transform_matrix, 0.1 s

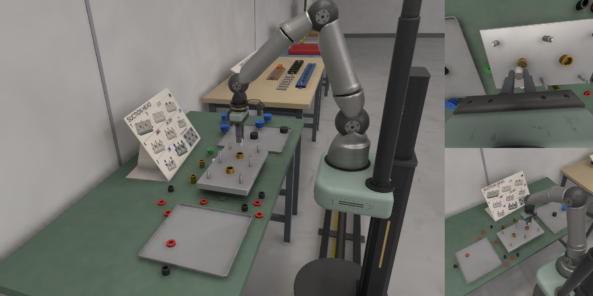R 449 45 141, 0 -1 -100, -2 100 -1, 18. Base. Camera 60 1218 700, 33 -84 -44, -94 -35 -5
matrix: -1.000 -0.016 0.002 0.449 -0.016 1.000 -0.005 0.045 -0.002 -0.005 -1.000 0.141; gripper: 0.018
base: 0.000 0.000 0.000

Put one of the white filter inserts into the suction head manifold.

matrix: -1.000 -0.016 0.002 0.449 -0.016 1.000 -0.002 0.053 -0.002 -0.002 -1.000 0.133; gripper: 0.000
